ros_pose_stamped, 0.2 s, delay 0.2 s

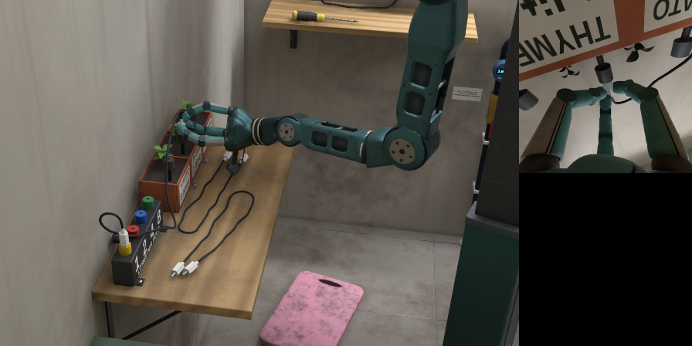R 572 61 139, 85 50 16, -46 56 69, 5, tips 0 -6 147, 17 10 153, -5 3 149. Base. Camera -303 1299 955, 41 -74 -53, -87 -49 2
pose: {position: {x: 0.5719, y: 0.0605, z: 0.1387}, orientation: {x: 0.078, y: 0.643, z: 0.461, w: 0.607}}
gripper: {position: 0.0045}
thumb: {thumb_x: 0.0000, thumb_y: -0.0063, thumb_z: 0.1475}
index: {index_x: 0.0170, index_y: 0.0098, index_z: 0.1528}
middle: {middle_x: -0.0050, middle_y: 0.0029, middle_z: 0.1486}
base: {forward: 0.0000, left: 0.0000, turn_left: 0.000}

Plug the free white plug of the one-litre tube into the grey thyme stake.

pose: {position: {x: 0.5734, y: 0.0608, z: 0.1366}, orientation: {x: 0.080, y: 0.658, z: 0.455, w: 0.595}}
gripper: {position: 0.0395}
thumb: {thumb_x: 0.0000, thumb_y: 0.0197, thumb_z: 0.1273}
index: {index_x: -0.0276, index_y: -0.0161, index_z: 0.1100}
middle: {middle_x: 0.0286, middle_y: -0.0164, middle_z: 0.1128}
